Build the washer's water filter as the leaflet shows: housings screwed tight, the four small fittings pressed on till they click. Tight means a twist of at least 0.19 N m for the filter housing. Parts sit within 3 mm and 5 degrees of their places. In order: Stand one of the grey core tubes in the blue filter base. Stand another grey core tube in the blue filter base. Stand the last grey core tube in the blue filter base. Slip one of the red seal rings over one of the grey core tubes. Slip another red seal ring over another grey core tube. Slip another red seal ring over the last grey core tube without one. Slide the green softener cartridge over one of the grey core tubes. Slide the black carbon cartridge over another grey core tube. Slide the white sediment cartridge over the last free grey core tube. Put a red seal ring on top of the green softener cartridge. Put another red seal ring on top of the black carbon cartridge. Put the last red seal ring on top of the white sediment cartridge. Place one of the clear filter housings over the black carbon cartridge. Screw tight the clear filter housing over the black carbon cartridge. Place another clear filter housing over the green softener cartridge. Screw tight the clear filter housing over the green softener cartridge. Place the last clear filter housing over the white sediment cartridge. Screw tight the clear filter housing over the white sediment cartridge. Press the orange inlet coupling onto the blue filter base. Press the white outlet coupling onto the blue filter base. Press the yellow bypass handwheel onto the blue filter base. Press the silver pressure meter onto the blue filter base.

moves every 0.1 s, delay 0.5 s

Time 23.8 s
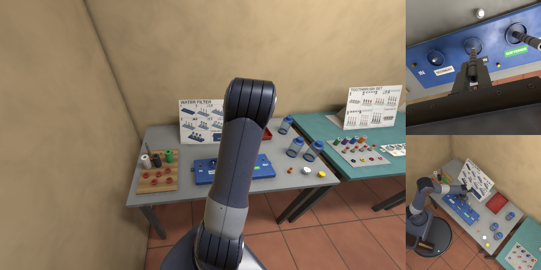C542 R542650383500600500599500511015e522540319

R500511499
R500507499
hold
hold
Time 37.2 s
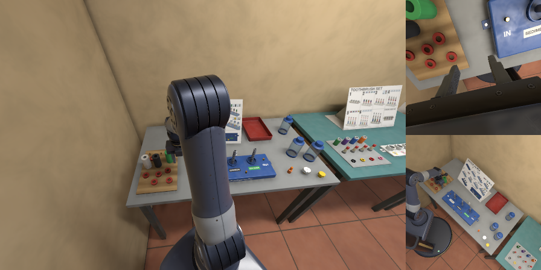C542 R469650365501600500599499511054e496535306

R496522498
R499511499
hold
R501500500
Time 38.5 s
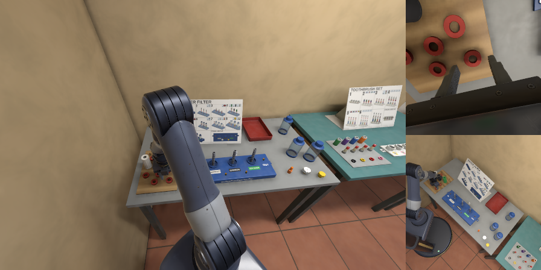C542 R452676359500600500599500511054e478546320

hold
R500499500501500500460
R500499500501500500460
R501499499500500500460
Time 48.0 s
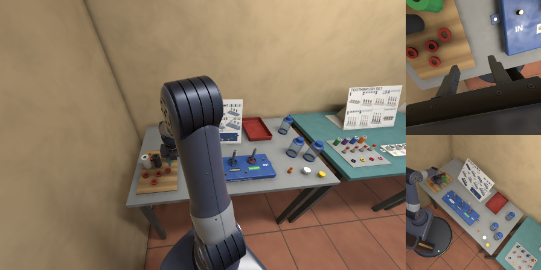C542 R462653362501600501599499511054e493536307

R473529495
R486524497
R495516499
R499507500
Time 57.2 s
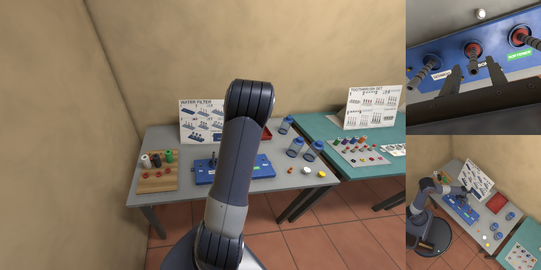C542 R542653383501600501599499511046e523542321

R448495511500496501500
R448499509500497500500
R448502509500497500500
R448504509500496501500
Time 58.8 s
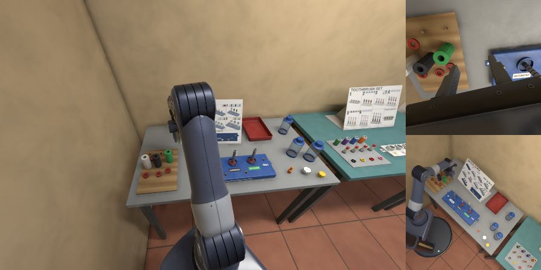C542 R466644398501600500596500529054e492546326

R455525499500497501500
R459528496500496500500
R466532492500496500500
R476534489501497501500
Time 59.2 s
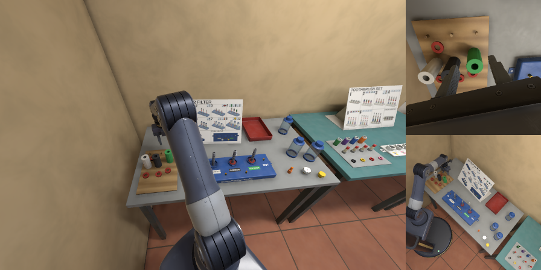C542 R444652400501600500594499534054e480554332

R488529492
R497522497
R500511499
R501503499
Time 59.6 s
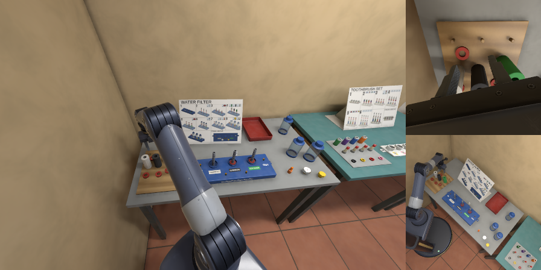C542 R425664399501600500592499539054e468566336

hold
hold
hold
hold
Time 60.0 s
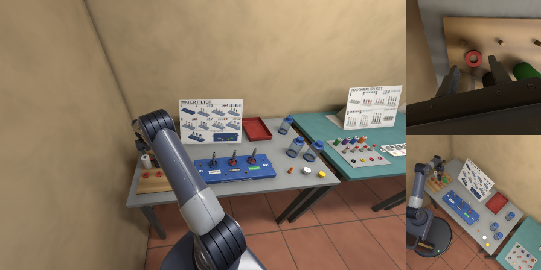C542 R420675397500600500591499541054e462572338

hold
R502499500
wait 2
R501499499
hold
R501503499
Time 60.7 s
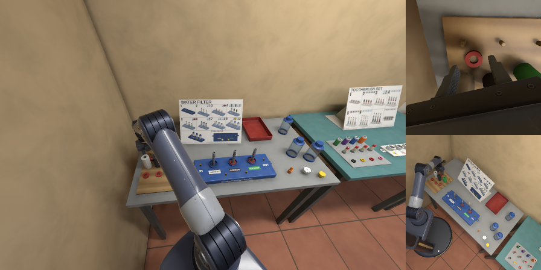C542 R420676397500600500591500541054e462573338

R500510499
R500514499
R500514500
R501509500
R501504499
R501500499
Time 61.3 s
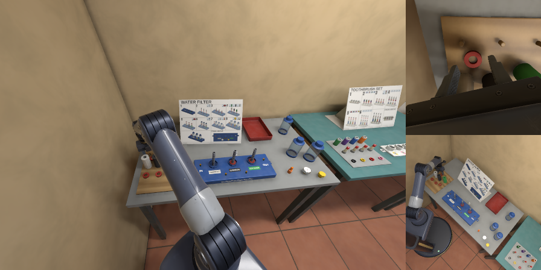C542 R420677397500600500591500541054e462573338

hold
R501499500500500500460
R501499500500500500460
R501499499500500500460
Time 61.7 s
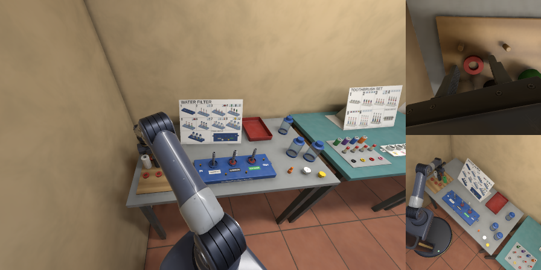C542 R420682397500600500591500541054e461576339

hold
hold
R501499500500500500460
R501499500500500500464
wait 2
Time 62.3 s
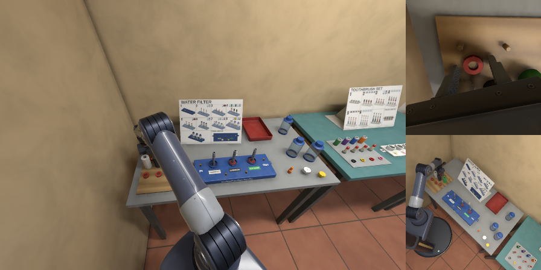C542 R420682397500600500591500541049e461576340

hold
R500489500
R500477500
R501464499
R503456499
R510454498499502500500
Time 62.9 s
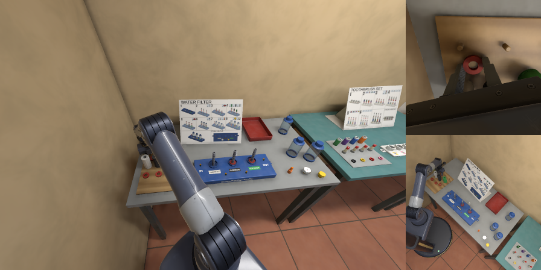C542 R420682397500600500591499541034e461576340

R519459496499503500500
R531464494500504500500
R541470493500505500500
R546476492500505500500
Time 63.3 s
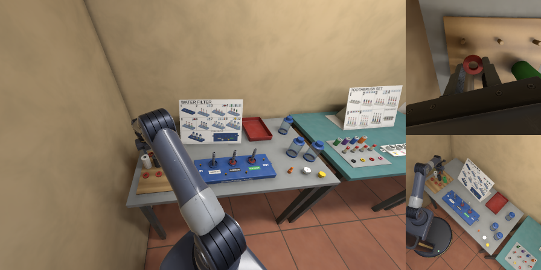C542 R420671397500600501591500541034e463571337

R548481492500504500500
R550484491499504499500
R550487491499504499500
R551489491500505500500
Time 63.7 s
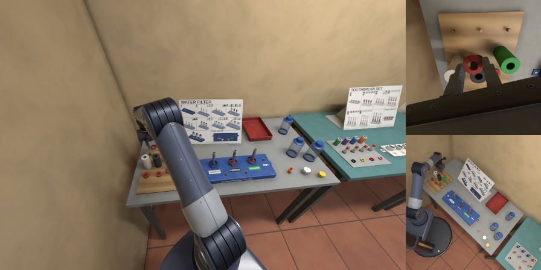C542 R430654395500600500593500536034e470559332

R551490491500505500500
R551492491500504499500
R551494491500504499500
R552495491500505500500
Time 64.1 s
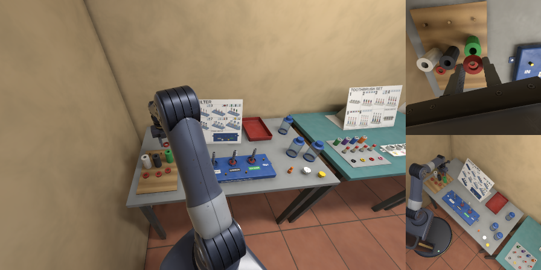C542 R451646391500600500595500530034e483548325

R551496491500505500500
R551498491500504499500
R550500491500504499500
R548502492500504499500
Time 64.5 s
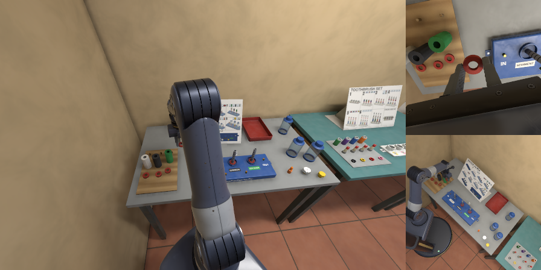C542 R473642388500600500597500523034e494541319

R544504493500504500500
R532507494500503500500
R521508496500502499500
R509506498
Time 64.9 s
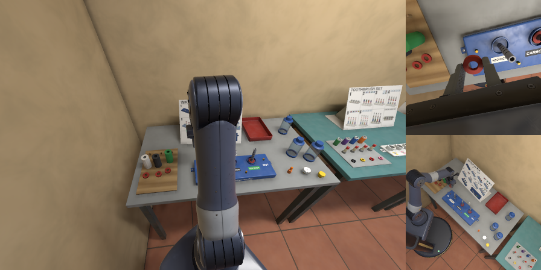C542 R496641384500600500599500517034e503537313

hold
hold
R500499500
R500500500
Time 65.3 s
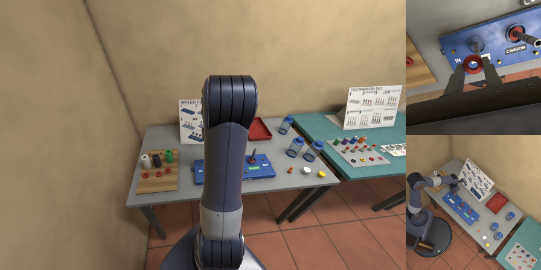C542 R512643381500600500599500511034e510536311

R500506499
R500512499
R500514499
R500514499
R500520499
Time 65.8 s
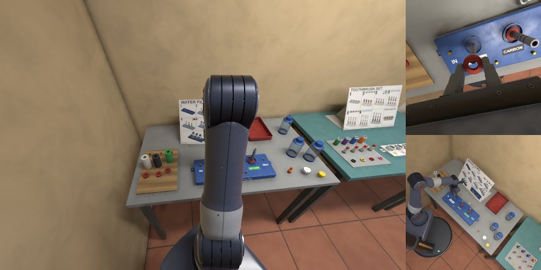C542 R514645381501600500599499511034e510536312

R500527500
R500531500
R500532499
R500528499
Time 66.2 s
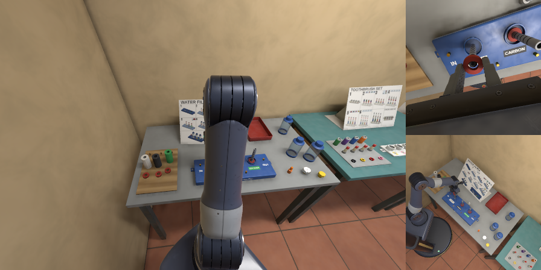C542 R514649380500600500599500511034e510537314

R500522500
R500512500
hold
hold
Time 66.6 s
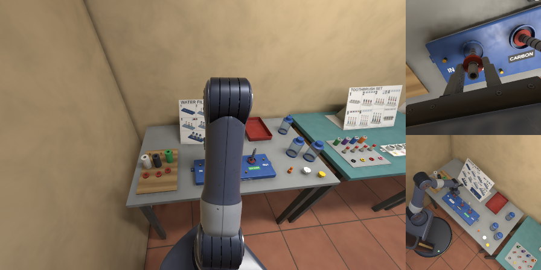C542 R514660380500600500599500511034e511541321

hold
hold
R500500499500500500515
R500500499500500500512
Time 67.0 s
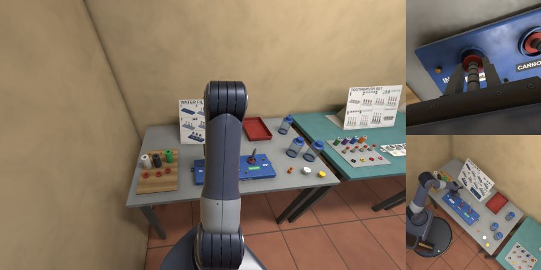C542 R513670380500600500599500511034e511545328

hold
hold
R500497500
R500488500
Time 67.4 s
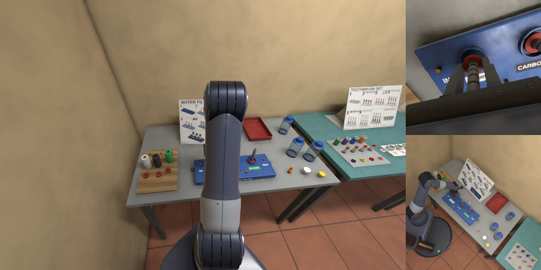C542 R513670380500600500599500511034e511545328

R500476500
R501463499
R500454499
R498451500500501500500
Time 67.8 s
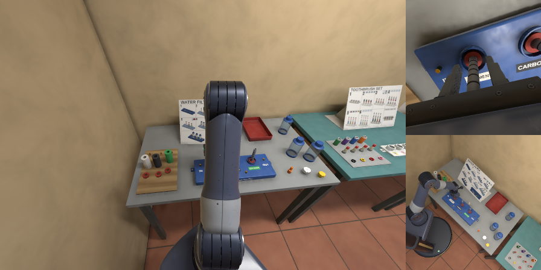C542 R513670380500600500599500511046e511545328

R493455501500501500512
R480463504499501500500
R466474506499502500500
R455486508
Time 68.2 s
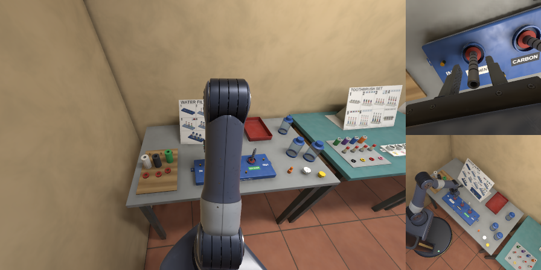C542 R514660380500600500599499511046e511541321

R449494509500502500500
R448502509500502500500
R448507510500502501500
R448510510500502501500
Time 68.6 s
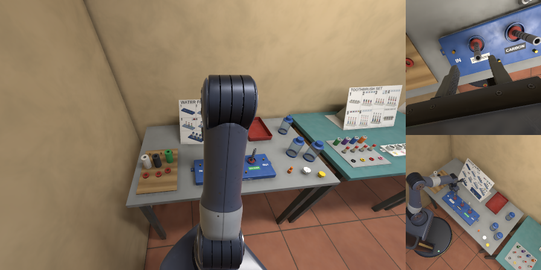C542 R509641381500600500600499510058e509535311

R450513509500502501500
R450517509500502501500
R451521509501502501500
R456525508501502500500
